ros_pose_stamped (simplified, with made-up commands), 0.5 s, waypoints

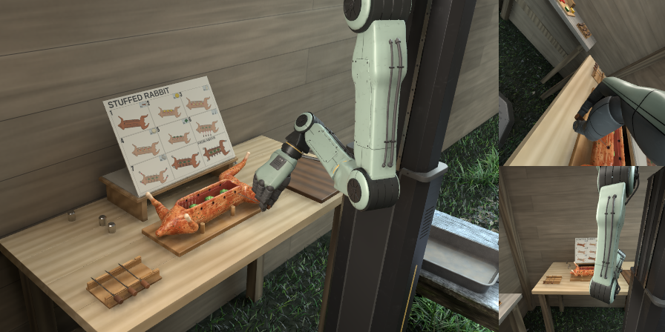R 114 -254 94, 3 -25 -97, 99 10 1, 1, tips 20 42 148, 22 69 149, 8 54 76, -14 52 67. Base. Camera 1033 629 839, -62 -65 -44, -74 67 4
pose: {position: {x: 0.1135, y: -0.2537, z: 0.0940}, orientation: {x: 0.664, y: 0.736, z: -0.083, w: 0.098}}
gripper: {position: 0.0005}
thumb: {thumb_x: 0.0204, thumb_y: 0.0419, thumb_z: 0.1481}
index: {index_x: 0.0216, index_y: 0.0692, index_z: 0.1494}
middle: {middle_x: 0.0080, middle_y: 0.0538, middle_z: 0.0761}
ring: {ring_x: -0.0137, ring_y: 0.0522, ring_z: 0.0674}
base: {forward: 0.0000, left: 0.0000, turn_left: 0.000}

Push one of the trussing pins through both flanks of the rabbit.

pose: {position: {x: 0.1199, y: -0.3132, z: 0.0918}, orientation: {x: 0.665, y: 0.733, z: -0.093, w: 0.105}}
gripper: {position: 0.0000}
thumb: {thumb_x: 0.0224, thumb_y: 0.0529, thumb_z: 0.1450}
index: {index_x: 0.0229, index_y: 0.0595, index_z: 0.1462}
middle: {middle_x: 0.0080, middle_y: 0.0538, middle_z: 0.0759}
ring: {ring_x: -0.0137, ring_y: 0.0523, ring_z: 0.0674}
base: {forward: 0.0002, left: 0.0000, turn_left: 0.000}
